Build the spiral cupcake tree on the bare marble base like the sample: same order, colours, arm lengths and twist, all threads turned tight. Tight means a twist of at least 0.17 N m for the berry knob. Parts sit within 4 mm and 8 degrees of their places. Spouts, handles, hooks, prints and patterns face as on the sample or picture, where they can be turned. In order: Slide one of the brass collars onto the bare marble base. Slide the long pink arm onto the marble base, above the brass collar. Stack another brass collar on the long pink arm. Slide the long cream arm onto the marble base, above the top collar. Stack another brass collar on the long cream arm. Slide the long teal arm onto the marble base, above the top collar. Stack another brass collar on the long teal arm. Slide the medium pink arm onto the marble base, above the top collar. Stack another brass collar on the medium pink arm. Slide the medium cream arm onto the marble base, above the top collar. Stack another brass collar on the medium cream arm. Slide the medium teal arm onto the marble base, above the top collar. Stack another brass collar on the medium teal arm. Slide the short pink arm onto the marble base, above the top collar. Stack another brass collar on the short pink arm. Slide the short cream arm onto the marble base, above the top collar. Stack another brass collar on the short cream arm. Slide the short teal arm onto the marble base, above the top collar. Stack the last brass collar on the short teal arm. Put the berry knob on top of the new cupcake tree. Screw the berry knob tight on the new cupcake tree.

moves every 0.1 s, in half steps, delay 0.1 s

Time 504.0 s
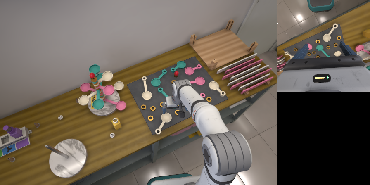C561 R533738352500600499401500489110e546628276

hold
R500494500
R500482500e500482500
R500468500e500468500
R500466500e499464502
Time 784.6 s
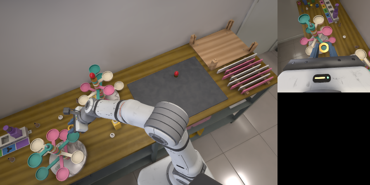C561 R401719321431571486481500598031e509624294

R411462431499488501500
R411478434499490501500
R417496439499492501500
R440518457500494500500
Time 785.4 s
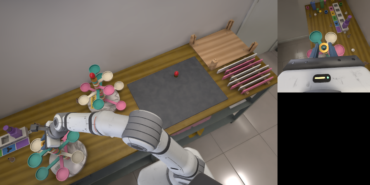C561 R377719303433571480471501596031e493631291

R500504500
hold
R500500500
hold
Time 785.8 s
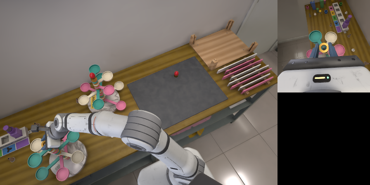C561 R376720303433571480472500596031e493631291

R499504499
R494512497
R491520498
R494526497
R499526499
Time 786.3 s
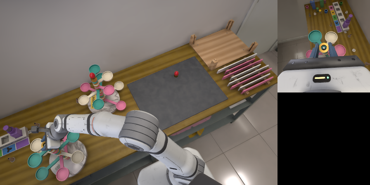C561 R375722303433571480471500596031e491632292

R500526500
R500522500
R500518500
R500510500
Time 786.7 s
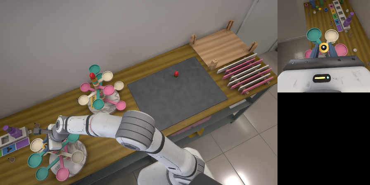C561 R375727303433571480472500596031e489633292

hold
hold
R500502500500500500513
hold
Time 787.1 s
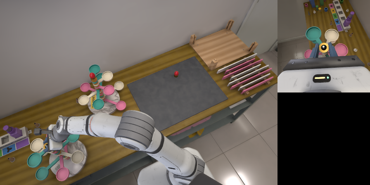C561 R375728303433571480472500596031e488634292

hold
hold
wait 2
R517488505
R537476509
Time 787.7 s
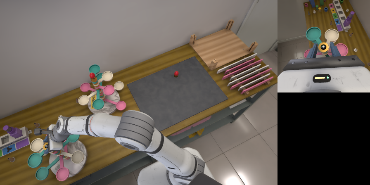C561 R375728303433571480472500596044e488634293

R556464515
R566466522500496500503
R577476537500488497500
R588490552503478494500
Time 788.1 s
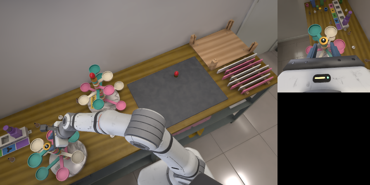C561 R383724305432571480471500596044e497629292

R593504564504470490500
R590518567505464488500
R585526570505462488500
R580532572507460490500
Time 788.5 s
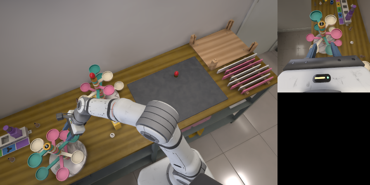C561 R402723317441574469454500589047e504627297

R579534571507460490500
R577534569509460490500
R576534568509462490500
R576534568508462491500
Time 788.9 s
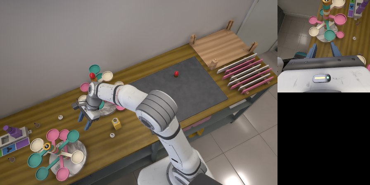C561 R416728329454579459434500575047e503630306

R574536567508462491500
R573536568509460492500
R573534568511460494500
R576534568512462495500
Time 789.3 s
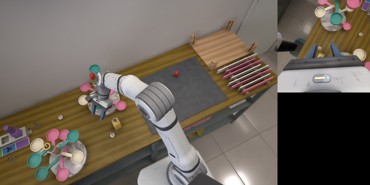C561 R433736344472584454415500552047e502634316

R577532569512462495500
R579532568512462495500
R579530568512460495500
R580530569511460497500
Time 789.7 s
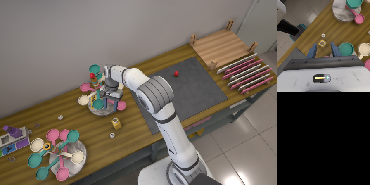C561 R446741356485588454405500531047e503638324

R580528569513460498500
R582528571513462498500
R582526571514462499500
R583524572513462501500
